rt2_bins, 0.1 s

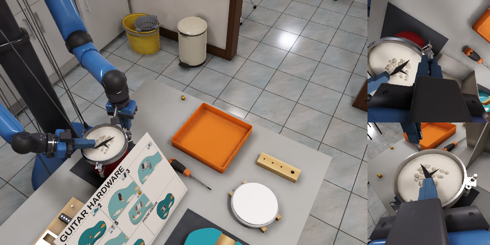R 558 70 154, 27 86 -44, 95 -30 0, 0. L 582 210 183, 0 0 -100, 75 66 0, 8. Base. Camera 1319 -9 1100, -53 34 -78, 57 82 -3

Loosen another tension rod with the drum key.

0 128 128 128 128 128 128 255 128 128 128 129 128 168 255 128 128 128
